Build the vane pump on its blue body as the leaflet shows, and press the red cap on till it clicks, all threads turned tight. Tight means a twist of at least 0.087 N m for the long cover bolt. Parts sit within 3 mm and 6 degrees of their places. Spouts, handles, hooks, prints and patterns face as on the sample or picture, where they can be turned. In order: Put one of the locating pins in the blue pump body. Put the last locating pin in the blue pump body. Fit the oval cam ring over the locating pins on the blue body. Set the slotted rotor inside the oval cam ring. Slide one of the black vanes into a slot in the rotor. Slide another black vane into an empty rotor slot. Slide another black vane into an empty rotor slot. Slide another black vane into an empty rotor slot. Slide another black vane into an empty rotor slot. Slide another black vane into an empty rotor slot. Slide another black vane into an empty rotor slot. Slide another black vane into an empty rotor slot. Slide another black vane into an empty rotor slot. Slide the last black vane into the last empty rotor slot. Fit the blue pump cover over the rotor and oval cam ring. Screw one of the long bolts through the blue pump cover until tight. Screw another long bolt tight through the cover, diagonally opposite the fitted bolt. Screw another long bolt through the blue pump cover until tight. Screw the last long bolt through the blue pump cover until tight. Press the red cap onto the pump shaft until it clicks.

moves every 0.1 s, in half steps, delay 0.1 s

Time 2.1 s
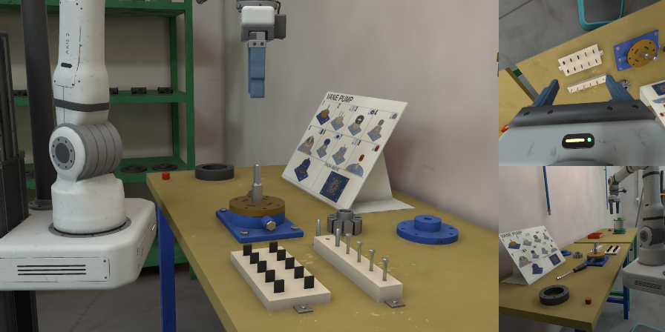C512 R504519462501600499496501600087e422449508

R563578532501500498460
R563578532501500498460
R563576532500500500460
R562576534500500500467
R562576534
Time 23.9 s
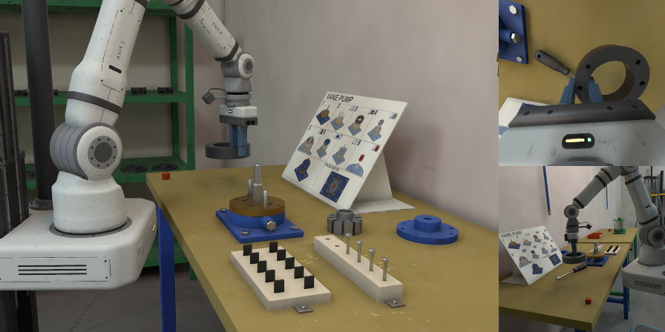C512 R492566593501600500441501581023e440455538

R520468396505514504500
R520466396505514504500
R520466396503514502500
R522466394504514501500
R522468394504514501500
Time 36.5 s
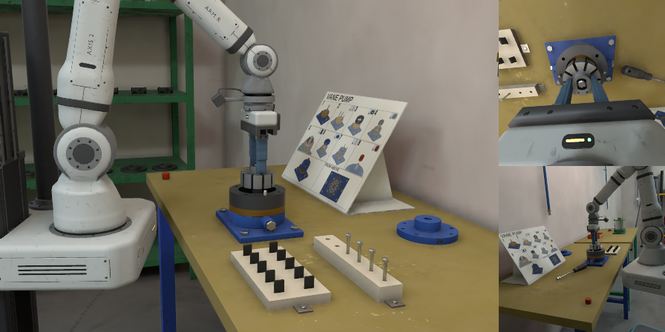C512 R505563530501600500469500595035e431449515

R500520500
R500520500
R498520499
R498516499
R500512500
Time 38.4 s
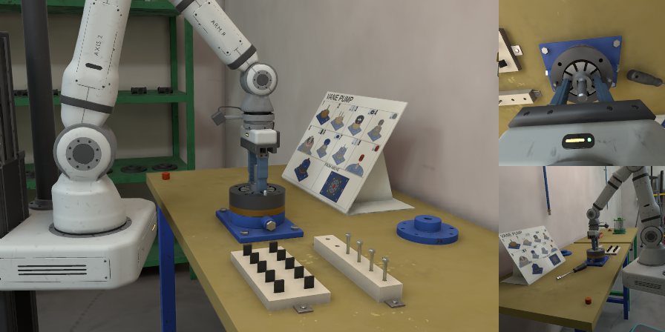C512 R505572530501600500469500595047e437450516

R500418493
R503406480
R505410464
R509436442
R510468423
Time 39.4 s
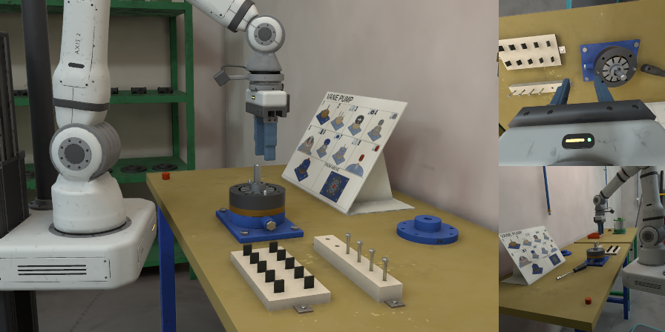C512 R508551505501600501469500595047e426449511

R509570417
R509580427
R509588442
R504590461
R501586478
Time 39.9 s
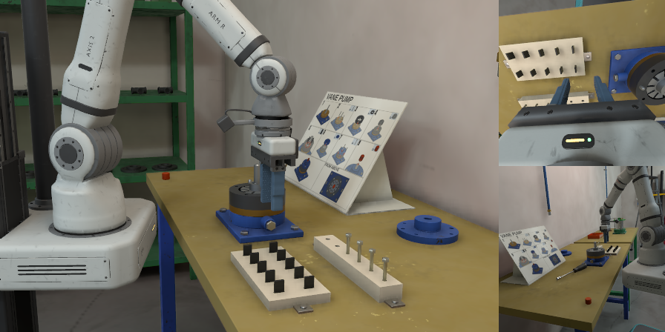C512 R511572482501600500469500595047e443452503

R499566492
R500544497
R500520500
hold
hold
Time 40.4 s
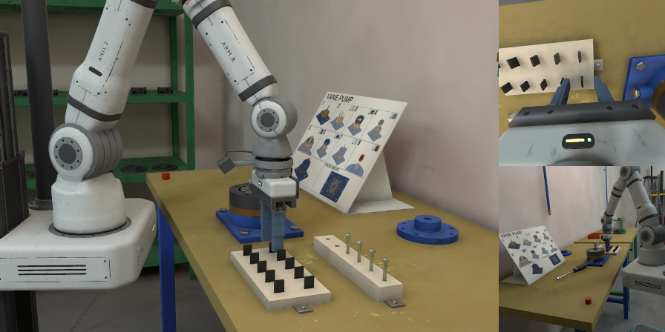C512 R511587479501600500469500595047e455457498

hold
R500500500500500500460
R500500500500500500460
R500500500500500500460
hold
R500500500500500500463
hold
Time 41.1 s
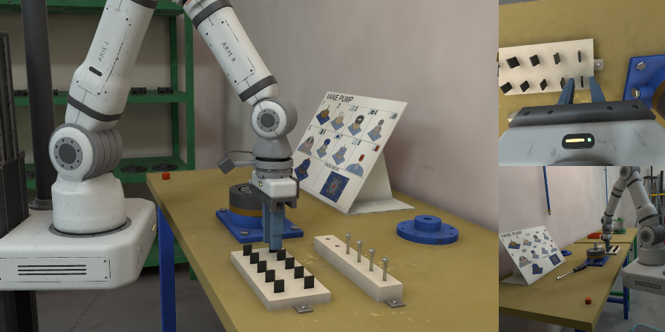C512 R511587479501600500469501595023e455457499

hold
hold
hold
hold
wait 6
R500486500
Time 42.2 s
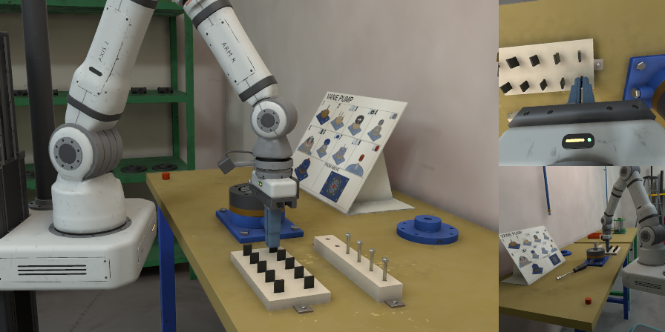C512 R511587479501600500469501595003e455457499

R499468502
R496442509500504500500
R494426521500510500500
R490420540500520500500
R486426559502528501500
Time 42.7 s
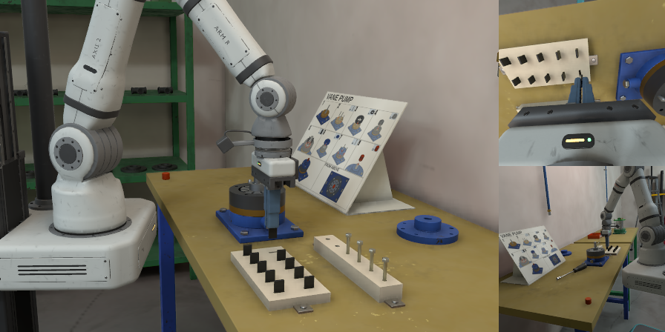C512 R511576481501600499472501596003e446453502

R483432570502534501500
R482438574500536500500
R482440574500536500500
R482442574502536501500
R482444574502536501500
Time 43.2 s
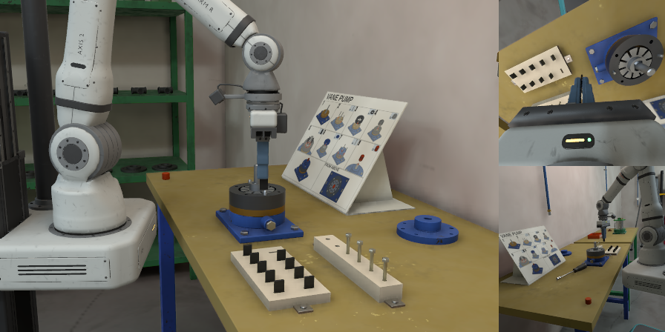C512 R506558499501600499502501600003e428449510

R484446575502536501500
R484454575503536500500
R483466572503536500500
R483486572500536500500
R485506571500534500500
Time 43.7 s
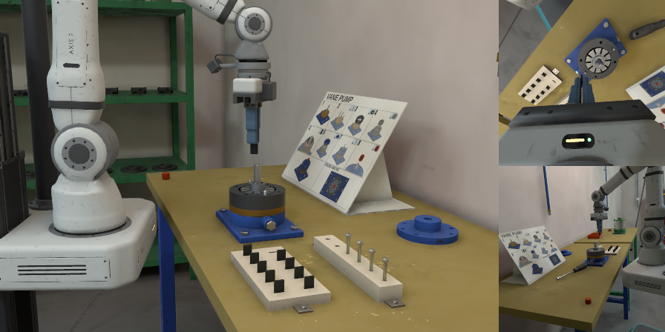C512 R501545519501600500535500594003e416448511

R486540562502530501500
R489570549502524501500
R493584532502516501500
R497582518501508498500
R498562506501504498500
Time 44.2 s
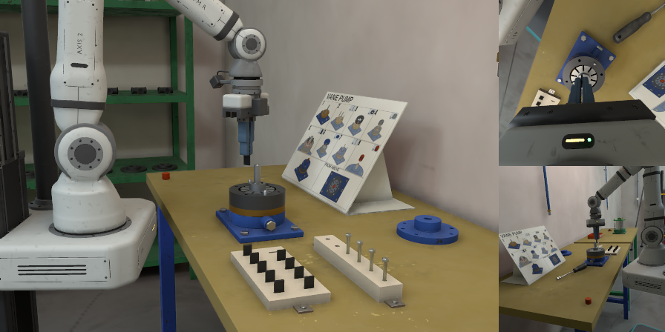C512 R498557534500600500557500582003e422448513

R499540502
R500518500
hold
hold
R500500500
R501504498
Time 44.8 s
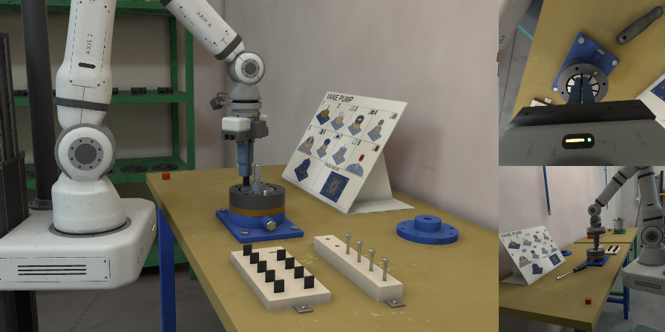C512 R498567535501600500559499581003e428449515

R500508500
R500512500
R500516500
R500520500
R500520500
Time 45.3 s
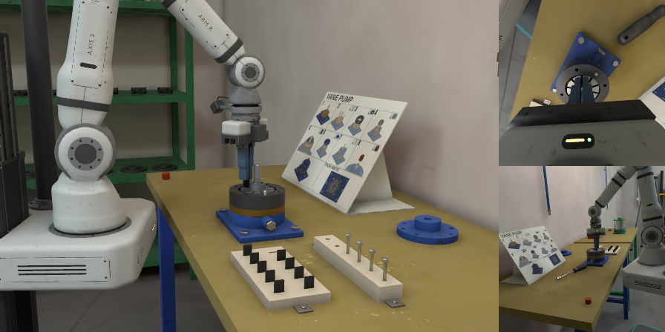C512 R498570535501600500559499581003e430449515

R500518500
hold
hold
R500500500
hold
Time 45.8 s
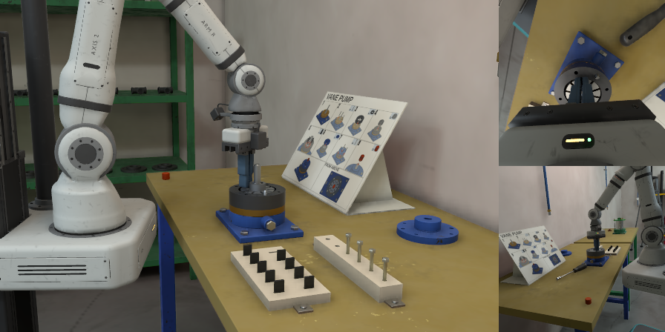C512 R498573535501600500559499581003e433450516

R500500500500500500517
hold
hold
hold
hold
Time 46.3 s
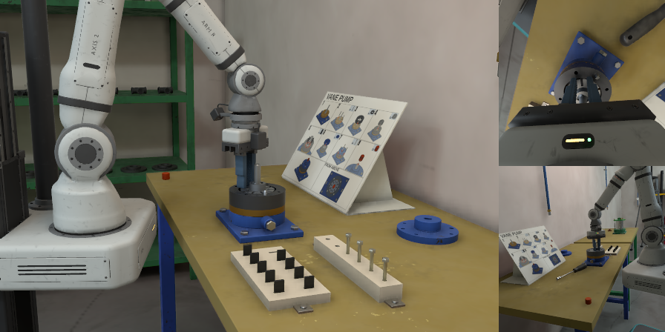C512 R498573535501600500559499581019e433450516

hold
R500496500
R500484500
R501468498
R499444494500498500500
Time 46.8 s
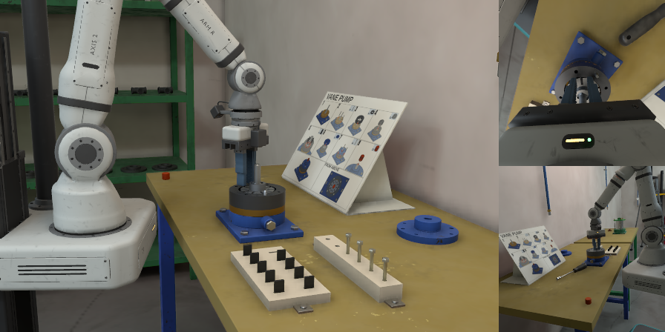C512 R498571535501600500559499581020e432450516

R500424487500494500500
R501418471500486500500
R502426454500480500500
R501454438500472500500
R499482427499466502500
